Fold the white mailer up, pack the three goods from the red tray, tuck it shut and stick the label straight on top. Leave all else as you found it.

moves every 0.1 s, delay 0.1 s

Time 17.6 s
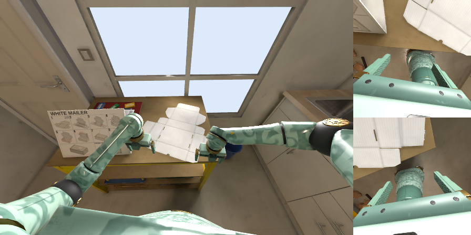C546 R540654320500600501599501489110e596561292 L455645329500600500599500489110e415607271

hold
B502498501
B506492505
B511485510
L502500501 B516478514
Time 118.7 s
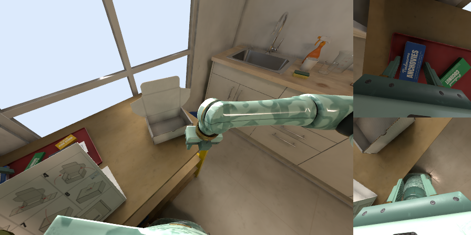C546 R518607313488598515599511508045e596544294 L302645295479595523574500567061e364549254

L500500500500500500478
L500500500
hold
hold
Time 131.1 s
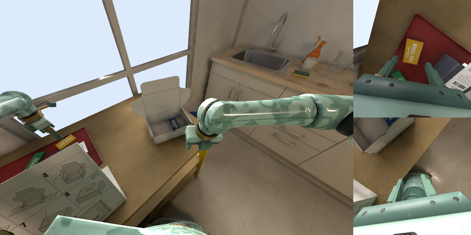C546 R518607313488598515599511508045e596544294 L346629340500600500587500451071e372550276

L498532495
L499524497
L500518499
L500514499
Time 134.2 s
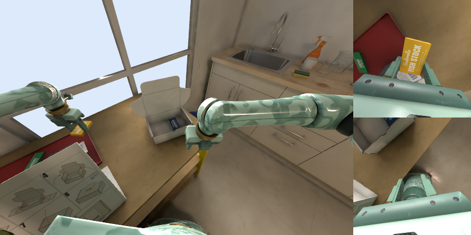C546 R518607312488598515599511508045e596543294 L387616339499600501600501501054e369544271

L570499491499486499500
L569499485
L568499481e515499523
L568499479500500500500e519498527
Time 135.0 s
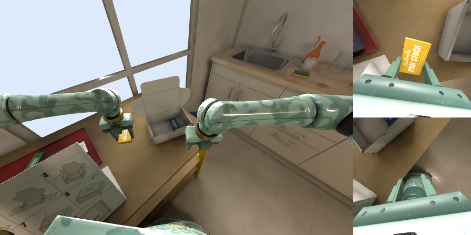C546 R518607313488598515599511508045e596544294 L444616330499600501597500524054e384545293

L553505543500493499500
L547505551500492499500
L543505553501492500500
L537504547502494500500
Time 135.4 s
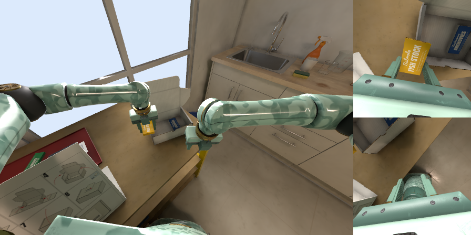C546 R518607313488598515599511508045e596543294 L467618346500600499595501532054e407547309

L530503538502495499500
L517501522
L506500508
L500500501
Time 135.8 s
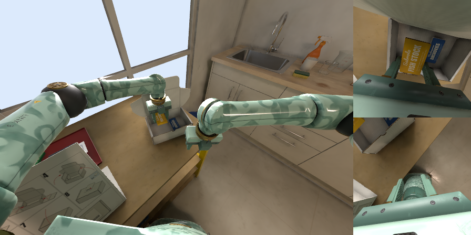C546 R518607313488598515599511508045e595544294 L479620361500600500592500539054e426550314

hold
L500502500
L500514500
L499528500500499500500
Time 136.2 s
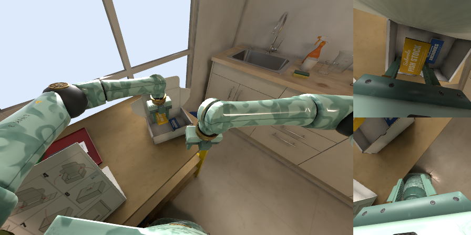C546 R518607313488598515599511508045e596544294 L479620362500600500592500539054e426550314

L498540500
L499546500
L500539500500500500500
L499527500
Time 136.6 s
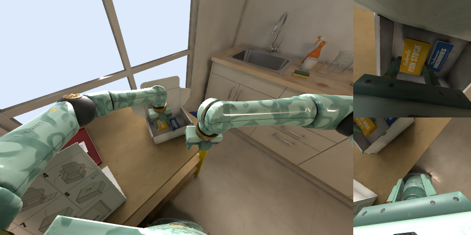C546 R518607313488598515599511508045e596544294 L479636362500600500592500540054e430559313

L500517500
L500512499501500500515
L500506499
hold
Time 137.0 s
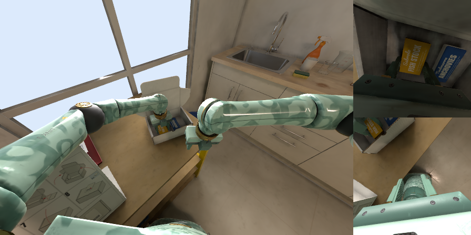C546 R518607313488598515599511508045e596544294 L479645362500600500592500540068e433565312

hold
L500500500
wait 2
L500485500
L500468500
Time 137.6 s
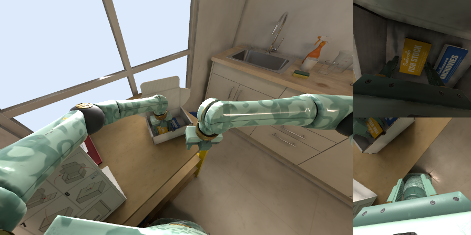C546 R518607313488598515599511508045e596544294 L479645362500600500592500540069e433565312

L499454499e486471507
L497448496
L487452483499502500500
L476462468499505500500
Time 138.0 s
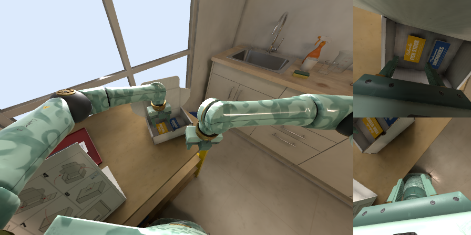C546 R518607313488598515599511508045e596544294 L478626361500600501592499540069e427555314

L465477455499507501500
L459488448499507501500
L455494447499507500500
L452495450498508500500
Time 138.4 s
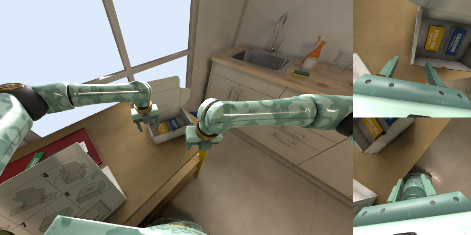C546 R518607313488598515599511508045e596544294 L463618342500600501595500531069e405547308

L445496464498506500500
L438497480499504500497
L434499498
L433499511499501501500
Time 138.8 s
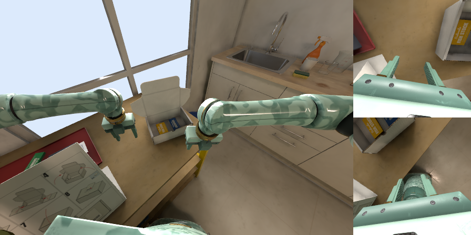C546 R518607313488598515599511508045e596544294 L440616330501600501597499523066e383545292

L434500517
L434500516
L432500510
L432500501
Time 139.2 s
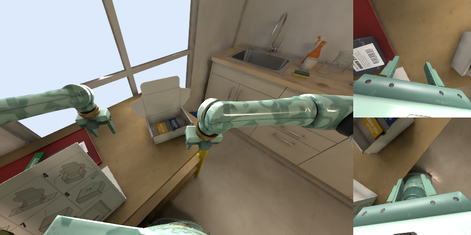C546 R518607313488598515599511508045e596544294 L412616336500600500597500523066e373544279

L433500491
L434499484500501500500
L434500479
L435500477
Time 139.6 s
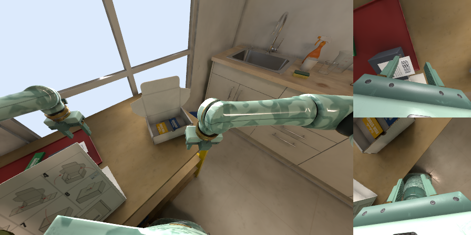C546 R518607313488598515599511508045e596544294 L384616332501600500598499522066e367543266

L436500476
L436500476500501501500
L436500477
L437500477
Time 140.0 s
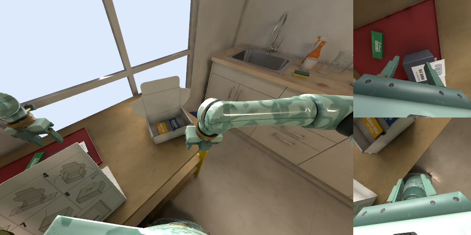C546 R518607313488598515599511508045e596544294 L356617322500600499598500521066e363541254

L436500477
L439502477500501501500
L456511483
L475519491
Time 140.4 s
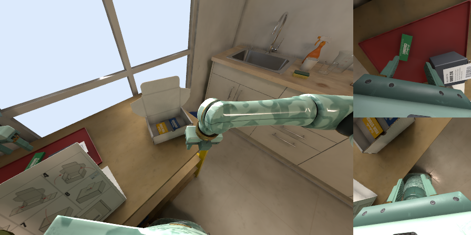C546 R518607313488598515599511508045e596544294 L330618313500600499598500520066e363541251

L489515497
hold
hold
L501499499501500500500
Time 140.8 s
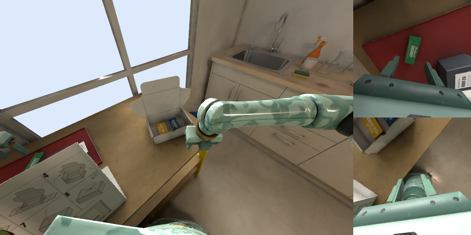C546 R518607313488598515599511508045e596544294 L326623311500600499598500520066e363543254

hold
L500500500
hold
hold
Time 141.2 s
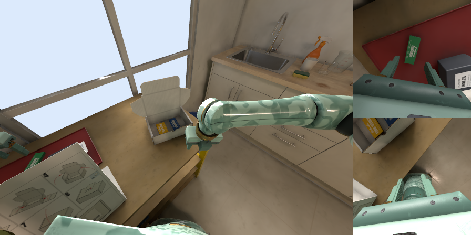C546 R518607313488598515599511508045e596544294 L326623311500600500598500520066e363543254

hold
hold
hold
L501500500
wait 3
L500511499500500500497
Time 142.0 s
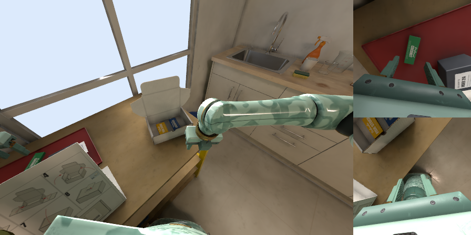C546 R518607313488598515599511508045e596544294 L326623311500600500598500520066e363543254

L500524499
L499534500
L499536500
L500531499500500500500
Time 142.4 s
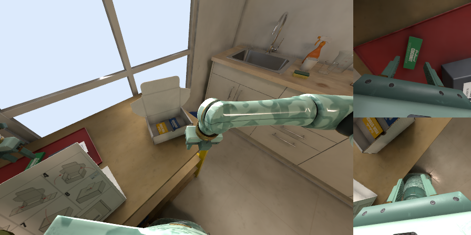C546 R518607313488598515599511508045e596544294 L326634311500600500598500520063e364546258

L500524499
L500518500
L500514500
L500508500
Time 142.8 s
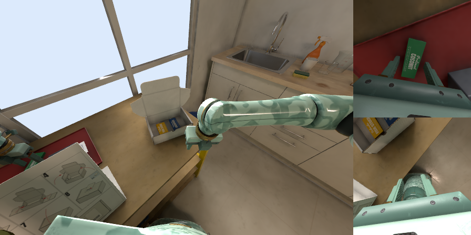C546 R518607313488598515599511508045e596544294 L326644311500600500598500520063e367552264

hold
hold
L500499499500500500470
hold
hold
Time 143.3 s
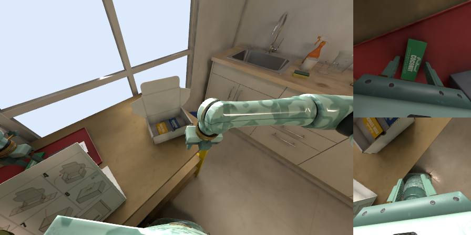C546 R518607313488598515599511508045e596544294 L326645311500600500598500520063e368553265

hold
hold
L500499500500500500493
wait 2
L501484500
L501468500
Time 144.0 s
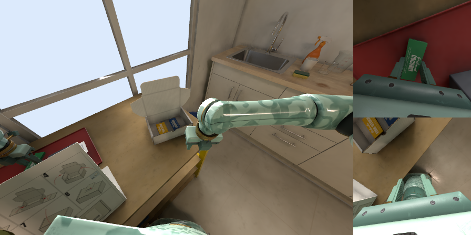C546 R518607313488598515599511508045e596544294 L326645311500600500598500520039e368553265

L500453499
L503448500
L515451506
L531460512
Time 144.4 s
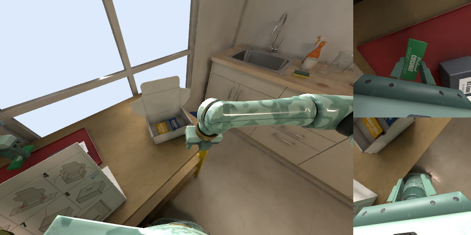C546 R518607313488598515599511508045e596544294 L327625312500600500598500520039e364544256

L548475517499499500500
L559489521
L564498524
L565500524
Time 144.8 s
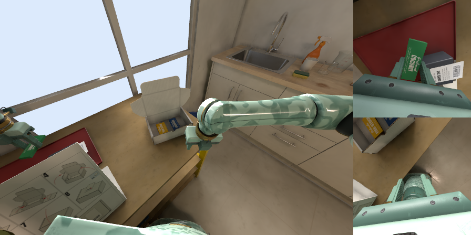C546 R518607313488598515599511508045e596544294 L347616319499600500598501521039e363541251

L565500523500499499500
L566499523
L565499523e508506528
L565499523e511504533
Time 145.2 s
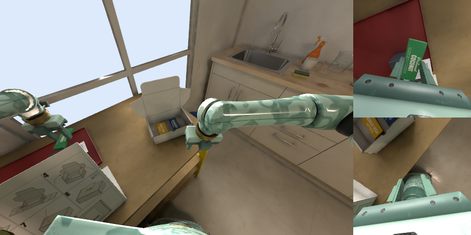C546 R518607313488598515599511508045e596544294 L375616329500600500598500522039e364543258

L565499520e513506533
L565499515500499499500e515507533
L566499507e516505531
L567499499
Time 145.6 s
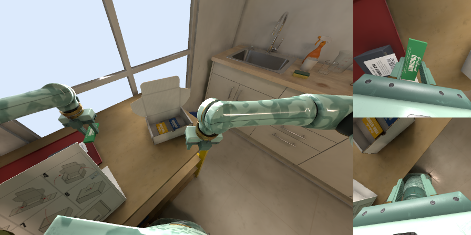C546 R518607313488598515599511508045e596544294 L402616337500600500597500523039e370545272

L566499489500500500500
L565499482
L565499481
L565500486
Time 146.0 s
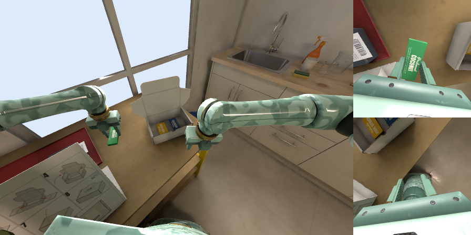C546 R518607313488598515599511508045e596544294 L430616332500600500597501523039e376547283

L563500501500498499500
L560500519500496499500
L552500537500494500500
L544501549500493500500
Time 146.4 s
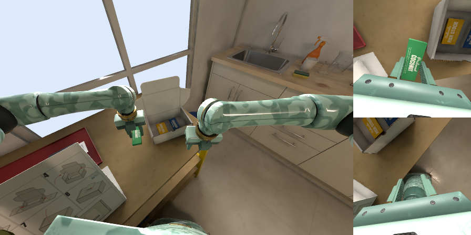C546 R518607313488598515599511508045e596544294 L456616336500600499596500527039e391549298

L539501555501493499500
L537500556502493499500
L532500550502493499500
L525500540501495500500
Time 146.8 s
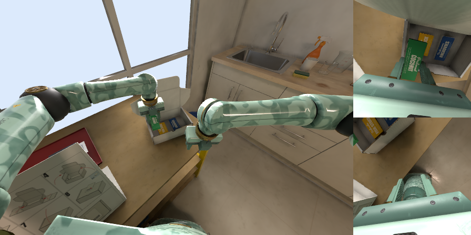C546 R518607313488598515599511508045e596544294 L473617358500600499593501536039e415551311

L513500523501497500500
hold
L498499502
hold
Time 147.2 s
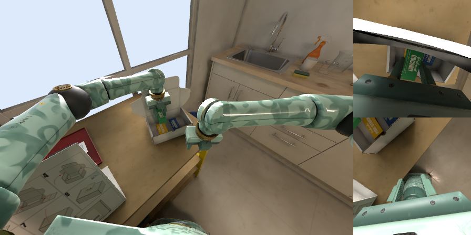C546 R518607313488598515599511508045e596544294 L478617366500600499592500540039e428552314

hold
L500514499
L499529498
L499541498501501500500
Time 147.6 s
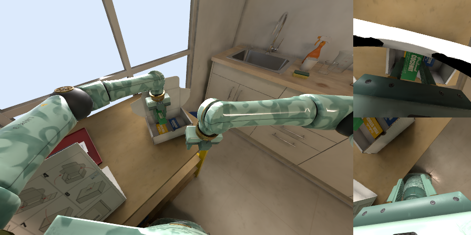C546 R518607313488598515599511508045e596544294 L477621366500600499592500540039e428553314

L500545499
L500538499
L500526499
L500517500
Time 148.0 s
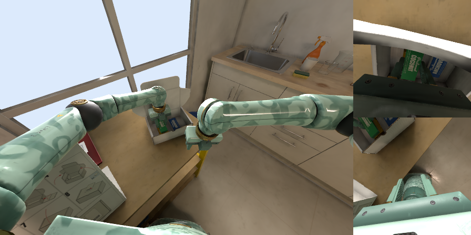C546 R518607313488598515599511508045e596544294 L477638366500600500592500539039e432562312

L500513499500500500514
L500507500
hold
hold
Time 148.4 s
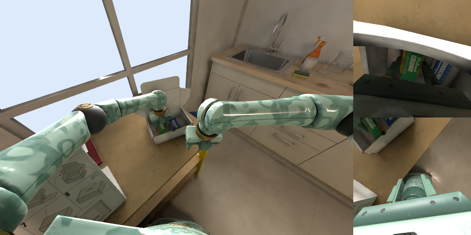C546 R518607313488598515599511508045e596544294 L477642366500600500592500539053e435566312

L500500499
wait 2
L500485499
L500468499e487481505
L499453500e484472507
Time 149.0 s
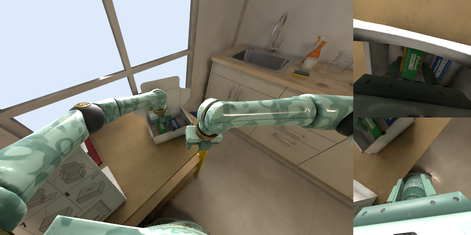C546 R518607313488598515599511508045e596544294 L478638365500600500592500539053e434565312

L499447497500502500500
L499450490500511499500
L498458482500521498496
L497468475501533497500
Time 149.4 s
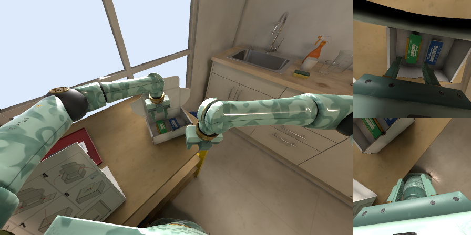C546 R518607313488598515599511508045e596543294 L477618363501600501596499529053e425553314

L496475470501541497493
L496480467501545497500
L496482466501546497500
L497485469500540497500
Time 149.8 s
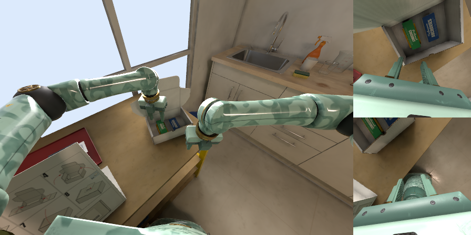C546 R518607313488598515599511508045e596543294 L476608350506600501596495471046e413550311

L497487475500532497500
L498493485500519499500
hold
L500499499499501500500
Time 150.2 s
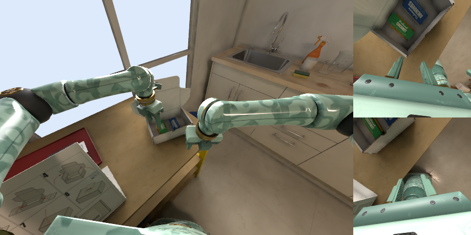C546 R518607313488598515599511508045e596543294 L475604342509600500578493438046e406550308

L500499500
hold
hold
hold
B501498503
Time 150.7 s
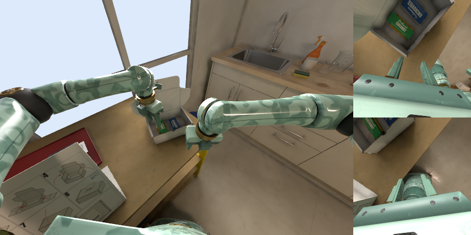C546 R518607313488598515599511508045e596543294 L475604342509600499578492437046e406550308

B503491513
B507480527
B512470541
B516461553
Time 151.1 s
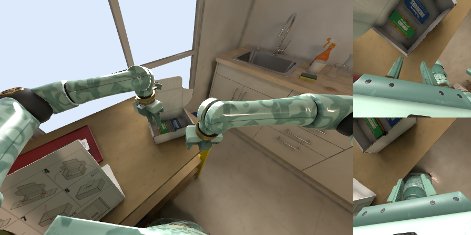C546 R518607313488598515599511508045e596543292 L475604342509600499578492437046e407550309

B519454563
B521449571
B523446575
B523445576
